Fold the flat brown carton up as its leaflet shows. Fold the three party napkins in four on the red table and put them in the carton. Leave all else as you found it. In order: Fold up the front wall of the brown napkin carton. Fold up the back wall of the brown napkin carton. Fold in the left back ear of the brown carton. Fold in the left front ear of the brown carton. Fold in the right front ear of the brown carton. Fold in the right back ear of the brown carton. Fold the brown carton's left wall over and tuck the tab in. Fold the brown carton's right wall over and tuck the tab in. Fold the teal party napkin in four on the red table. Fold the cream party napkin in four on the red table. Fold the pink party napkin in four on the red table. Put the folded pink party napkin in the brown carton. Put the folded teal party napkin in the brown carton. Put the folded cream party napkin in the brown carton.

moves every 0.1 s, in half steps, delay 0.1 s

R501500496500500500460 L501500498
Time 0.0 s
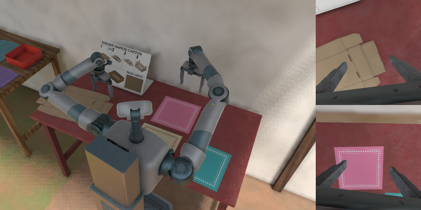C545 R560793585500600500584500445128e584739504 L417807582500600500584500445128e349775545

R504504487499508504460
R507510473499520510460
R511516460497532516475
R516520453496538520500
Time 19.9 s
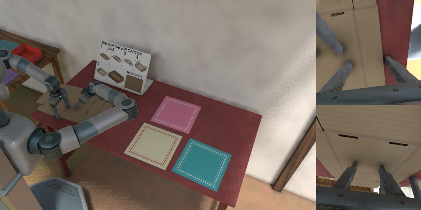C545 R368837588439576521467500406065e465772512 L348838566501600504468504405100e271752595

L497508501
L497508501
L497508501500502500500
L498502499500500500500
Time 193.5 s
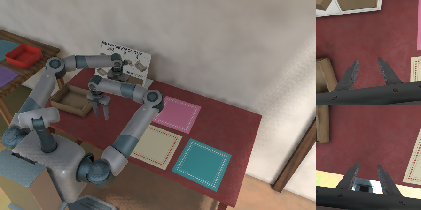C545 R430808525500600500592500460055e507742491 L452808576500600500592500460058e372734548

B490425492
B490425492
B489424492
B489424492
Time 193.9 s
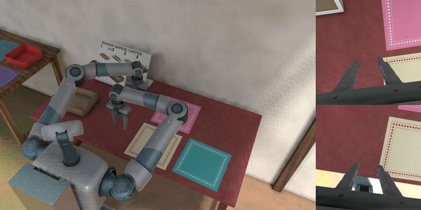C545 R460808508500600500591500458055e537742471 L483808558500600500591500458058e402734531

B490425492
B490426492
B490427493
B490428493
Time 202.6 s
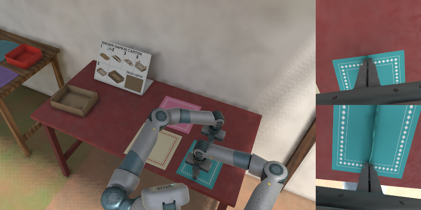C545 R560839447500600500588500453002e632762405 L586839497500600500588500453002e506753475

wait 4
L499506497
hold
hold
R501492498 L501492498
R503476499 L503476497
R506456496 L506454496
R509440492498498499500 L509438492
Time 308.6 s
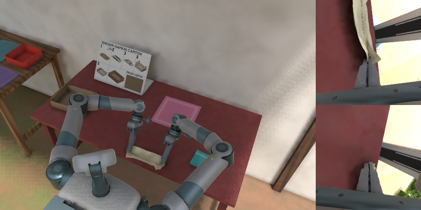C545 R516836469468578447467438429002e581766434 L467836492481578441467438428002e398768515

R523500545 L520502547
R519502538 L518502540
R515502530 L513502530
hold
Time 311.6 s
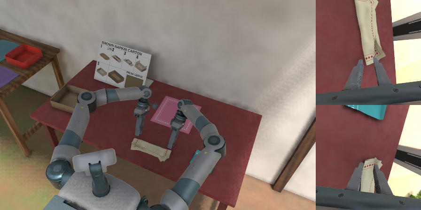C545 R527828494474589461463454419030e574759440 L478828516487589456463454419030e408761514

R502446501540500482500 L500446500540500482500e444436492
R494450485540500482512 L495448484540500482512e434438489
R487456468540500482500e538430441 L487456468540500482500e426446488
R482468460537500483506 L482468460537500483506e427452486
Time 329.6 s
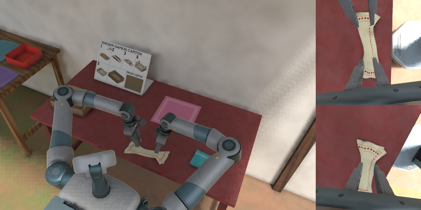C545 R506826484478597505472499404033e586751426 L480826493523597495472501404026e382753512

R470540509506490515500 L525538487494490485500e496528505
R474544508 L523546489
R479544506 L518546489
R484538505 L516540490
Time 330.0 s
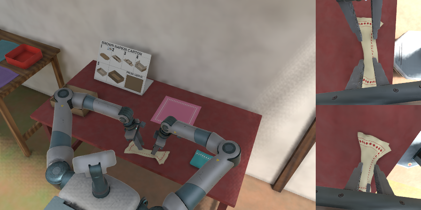C545 R501833486470595507477500403033e586758428 L484833491530595493477500403026e382758513

R491526503
L506512496
R499506497
hold
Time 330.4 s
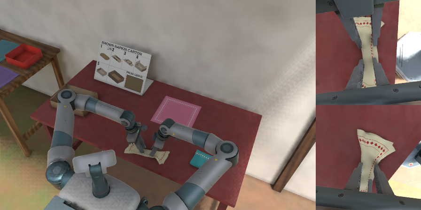C545 R499837486470595507477500403033e585760429 L486836490530595493477500403026e384760513

L499502497
hold
R499508497500500500497 L499508497
R498518499 L501520496
R496522499 L504528495
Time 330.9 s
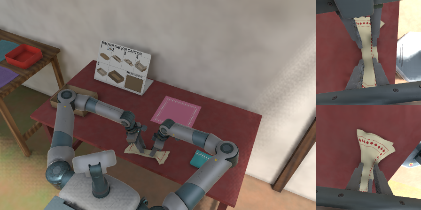C545 R499838486470595507477500403030e585760429 L486837490530595493478500403026e384760513

R496520499 L504528495
R496518499 L504526495
hold
L501522496
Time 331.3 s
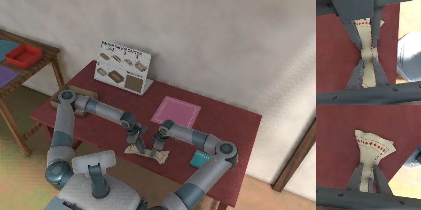C545 R499838486470595507477500403030e585761430 L487838490531595493477501403026e385761514

hold
L501520498
L499518497
R499516497
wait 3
R498516499500502500503 L501518498500500500504
R500518500 L500518500
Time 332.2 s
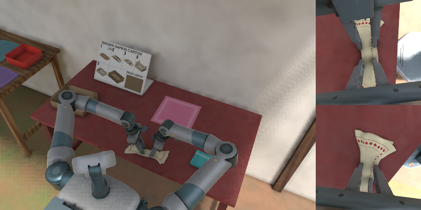C545 R499838486470595507477500403030e585761430 L486838490531595493477500403026e385761513

R500518500500502500504 L500518500500500500505
R501518503 L501518503
R501518503498502499503 L501518503499500502504
L501520504
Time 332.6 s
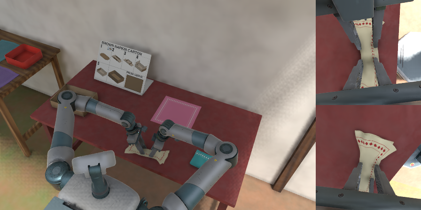C545 R499838487470595508476500403039e585761430 L487838490531595493477500403036e385762514

R501518503500502500503 L501520504502502501504
R503518505500502500500 L500518506
R503518505500502500504 L500520506502500501504
R504518506
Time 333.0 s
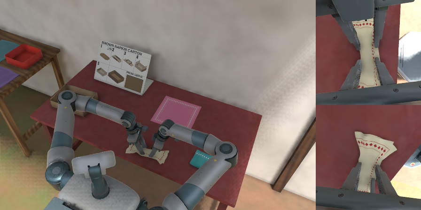C545 R499838487470595508475500403046e584761430 L487838491531595493477500403044e385762514

R503518503500502500503 L500520506500500500503
R504518506
R503520503499502497503 L500520506502500501504
R504520506 L499520508
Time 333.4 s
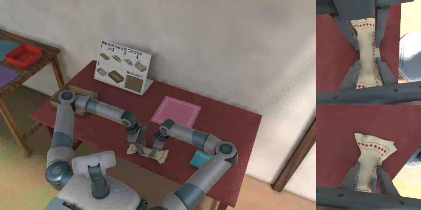C545 R499838488470595508474500403051e585761430 L487838492531595492477500403050e384762514

R504520506499502497504 L499520508501500503503
L501520509
R505518504500502500503 L499520508502500501504
R504520506 L499520508
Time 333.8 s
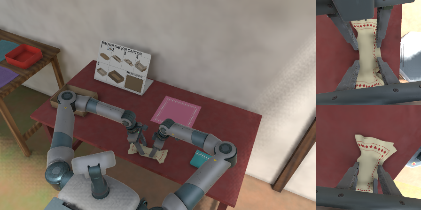C545 R500838489470595508474500403058e584761430 L487838492531595493477500403057e385762514

R505520504500500500503 L499520508502500501504
R504520506 L499520508
R504520506501500498504 L499520508501500503503
L499520508
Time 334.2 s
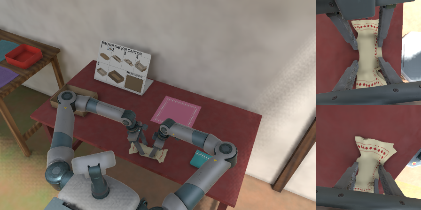C545 R500838489470595508474500404065e584762430 L488838493531595493477500403064e385762514

R505520504499502497500 L499520508
hold
hold
L499522504
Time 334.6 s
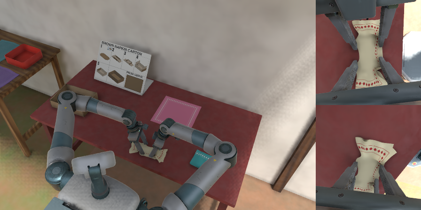C545 R500838490470595508473500404065e584761430 L488838494530595492476500403064e385762514

R504520501500500500500
hold
hold
hold
R502522501
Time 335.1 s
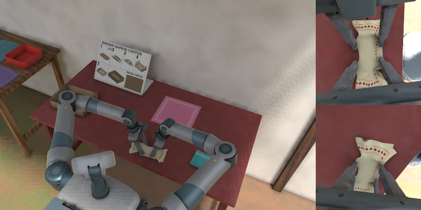C545 R500838490470595508473500404065e584762430 L488838494530595493476500403064e385762514

R501524503 L499526502
R501526503
R501528503 L501528503
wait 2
R501528503500500500503 L501528504502500501503
R503528503 L500530506
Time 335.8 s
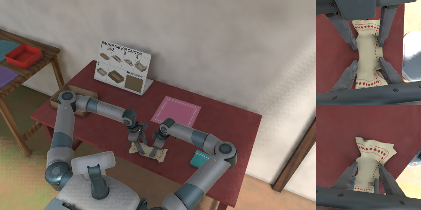C545 R500838490470595508473500404067e584762430 L488838494530595493476500403067e385762514

R503528503498500499505 L498530506500502500504
R504530506 L499530508
R505530504499502497504 L497530508502500501504
R506530506
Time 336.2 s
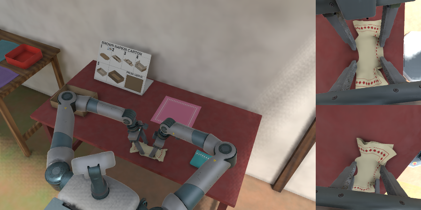C545 R500838491470595508473500404074e584762431 L488838495531595492476500403074e385763514

R507530504501502498504 L497530508501500503504
R508530507 L497530509
R509530505500500500504 L495532509501500503504
R508532507 L496532511
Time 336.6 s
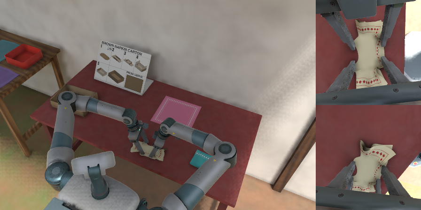C545 R500838491470595508473500404081e584762431 L488838496531595492476500403080e385763514

R509532505499500497504 L495532509501502503504
R511532506 L494532511
R509532505 L495532509
L495534509501500503500
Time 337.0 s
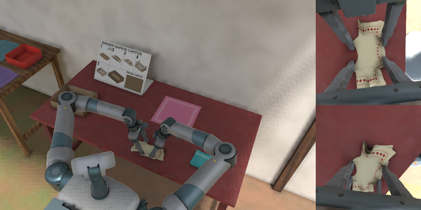C545 R501838492469595509473500404085e584763431 L488838496531595492475500403084e384763514

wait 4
R509534503
L494536506
R512534502 L491536508
R514534503 L489536507
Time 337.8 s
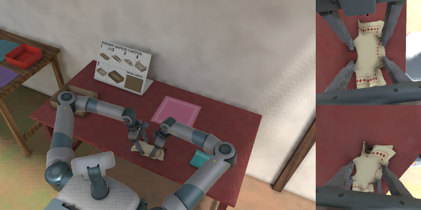C545 R501838492469595508473500404085e584763431 L488838496532594492475500403084e384763514

R515536501 L489538509
R515536501 L487538506
R515538501 L485538506
R517538499 L485540506
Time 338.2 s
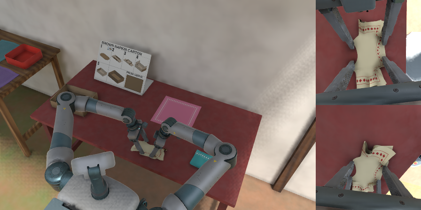C545 R501838492469595509473500404085e584763430 L488838497533594492476500403084e383764514

R519538500 L483540507
R520538498
L483542507
hold
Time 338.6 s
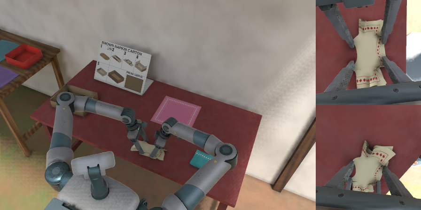C545 R502838492468594509474500404085e585763430 L488838497533594492476500403084e382764513

R515540499
hold
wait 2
R515538499498502493503 L485542506504502508503
R517538499
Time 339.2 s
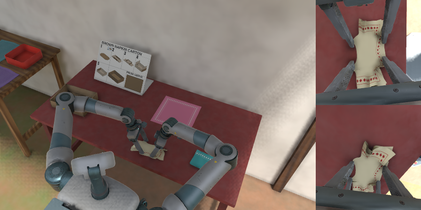C545 R502838492468594509474500404086e585764430 L487838497534594492476500403085e382764513

R519540500498502493505 L483542507503502509504
R519540500
R519538500498500493505 L483542507504502508505
R521538501 L482542509
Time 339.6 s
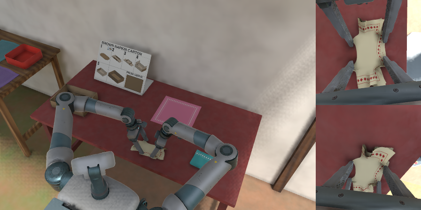C545 R502838492468594509473500404093e585763429 L487838498533594492476500403091e382764513

R518540502498500493504 L482542509504502508504
R520540502
R518540502498500493504 L482544509503502509505
R520540502 L482544511
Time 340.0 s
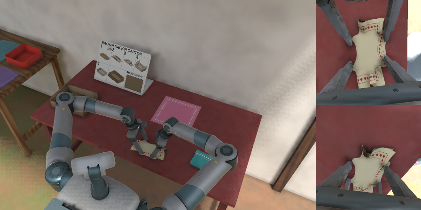C545 R503838493468594508473499404100e585764429 L487838499533594491476499403099e381764513

R516538501
hold
L485542508
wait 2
L485542508504502506500
hold
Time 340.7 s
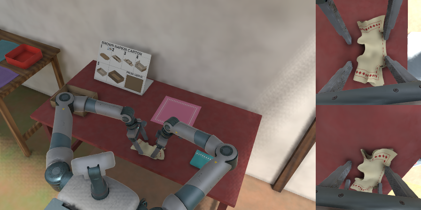C545 R504838493468594508473499404099e585764429 L487838499533594491476499403098e381765513

hold
hold
R509532503 L490536505
R504524506 L495528503
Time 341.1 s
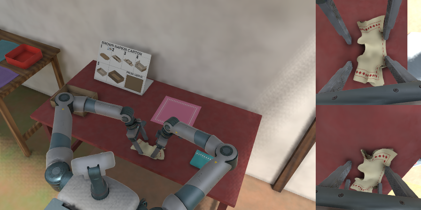C545 R504838493468594508473499404099e585764429 L487838499533594490475499403098e381765513

R503512505 L497514501506502508500
R504496506500500494495 L495498503506502508494
R508486503501502492500 L492486504507504511500
R512474496499504489494 L489474503508506513494
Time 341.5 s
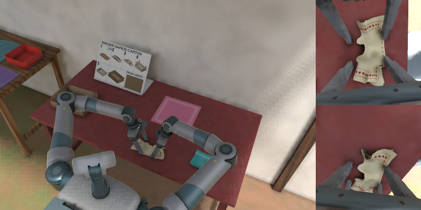C545 R504838494471595507472499404094e584762430 L486838500529595491475499403092e383763513

R513466485499506485500 L484466499508508515500
R520466479499508485494 L482466498508510515495
R524474478497508484500 L480474502507508517500
R528478480497508484495 L479478506507508517495
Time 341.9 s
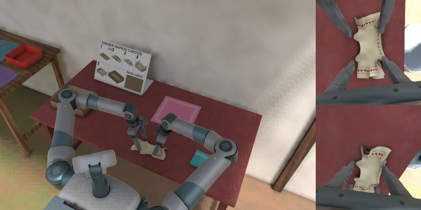C545 R507832492479597507469500405083e584755430 L484832500521598494470501404082e386757513

R528482480495508484500 L479482508507508517500
R528482478497508484495 L479482508507508517495
R526484479494508485500 L479484506505508516500
R526486479494508485496 L480486504505508516496
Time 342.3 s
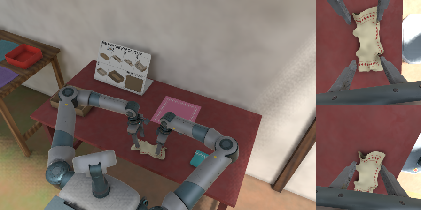C545 R512829488488599506465501407073e583750429 L480829501512599497466501406072e389753513

R525488483494508485500 L482488504506508515500e520474496
R523490482495508484496 L482492504506510515496e520476496
R522490484495506484500 L482492504506510515500
R521494482494506485500 L482492504506510515500
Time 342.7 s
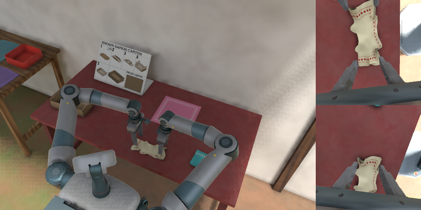C545 R516826486496600503461501408065e581746429 L477827502503600499461501408064e391749512

R517496487494506487500 L484496503506508513500
R514498490495504490500 L487498502505506510500
R508500494
R504502495499500497497e493490502 L496502501501502504497
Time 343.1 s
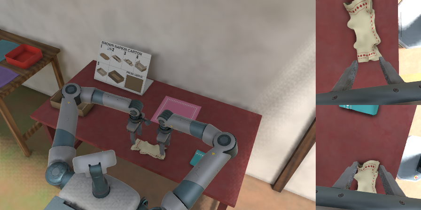C545 R518826484502600500458501409065e580743429 L475826503497600502458501409064e393747512

R501502496e496492501 L498502499499500502497
Re498494499
hold
hold
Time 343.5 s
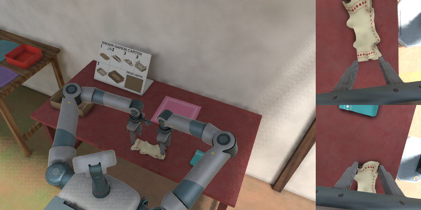C545 R518826484502600500458501409062e579742429 L475826503496600502458500409061e394747512

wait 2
R498502499500498500497 L501508496
R497504503500494500500 L501514496501498498500
R496510505500488500500 L501522496499496496500
R496516507499484502500 L501526496499492496500
